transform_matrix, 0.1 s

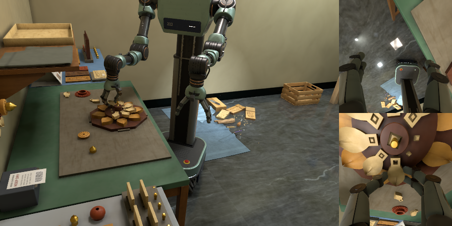R 538 -252 75, -8 -15 -99, 89 -45 -1, 30, tips 0 -24 145, 12 23 146, -12 23 146. L 656 237 160, 0 0 -100, 0 -100 0, 126, tips 0 75 145, 12 -74 147, -12 -74 147. Base. Camera 1688 456 720, -84 -27 -47, -33 94 5
right matrix: 0.442 0.893 -0.084 0.538 0.881 -0.450 -0.147 -0.252 -0.169 -0.009 -0.986 0.075; gripper: 0.030; thumb: 0.000 -0.024 0.145; index: 0.012 0.023 0.146; middle: -0.012 0.023 0.146
left matrix: 1.000 0.001 -0.002 0.656 0.001 -1.000 0.001 0.237 -0.002 -0.001 -1.000 0.160; gripper: 0.126; thumb: 0.000 0.075 0.145; index: 0.012 -0.074 0.147; middle: -0.012 -0.074 0.147
base: 0.000 0.000 0.000

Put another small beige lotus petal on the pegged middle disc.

right matrix: 0.443 0.893 -0.081 0.538 0.879 -0.450 -0.154 -0.251 -0.174 -0.003 -0.985 0.072; gripper: 0.015; thumb: 0.000 -0.009 0.140; index: 0.012 0.012 0.143; middle: -0.012 0.011 0.142
left matrix: 1.000 0.000 -0.003 0.656 0.000 -1.000 0.001 0.237 -0.003 -0.001 -1.000 0.160
